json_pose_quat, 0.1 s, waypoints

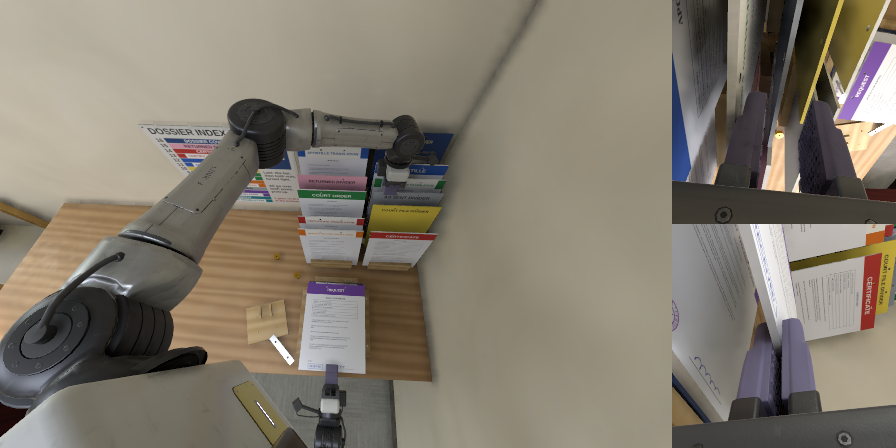R 145 5 89, 77 63 -1, 0 1 100, 4. L 624 200 405, -7 -5 -100, -77 -63 9, 25. Base. Head 42 62. Camera 208 43 947, 35 31 -88, 67 -74 0
{"right": {"position": [0.145, 0.005, 0.089], "rotation": [0.302, 0.302, 0.641, 0.637], "gripper": 0.004}, "left": {"position": [0.624, 0.200, 0.405], "rotation": [0.039, 0.903, -0.428, -0.021], "gripper": 0.025}, "base": [0.000, 0.000, 0.000], "head": [0.732, 1.081]}

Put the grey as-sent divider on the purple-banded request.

{"right": {"position": [0.158, 0.016, 0.086], "rotation": [0.303, 0.301, 0.639, 0.639], "gripper": 0.000}, "left": {"position": [0.622, 0.199, 0.385]}, "head": [0.723, 1.082]}
